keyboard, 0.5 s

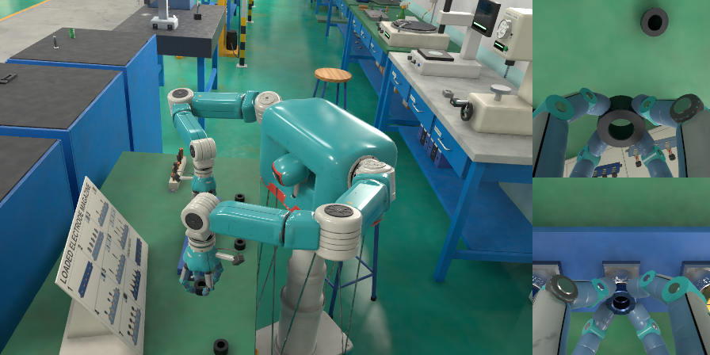R -153 873 1263, 1 100 0, 71 0 70, 16, tips 0 -15 122, 15 0 121, 0 15 122, -15 0 122. L -102 782 798, 0 100 1, 50 1 -87, 29, tips 0 21 123, 21 0 122, 0 -22 123, -22 0 123. Base. Camera 936, 3 51 86, 100 -7 0

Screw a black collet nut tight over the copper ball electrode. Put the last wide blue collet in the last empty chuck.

R> a2 r22 w3 z11 thumb 0 -14 5 index 17 0 6 middle 0 17 7 ring -18 0 7 L> x15
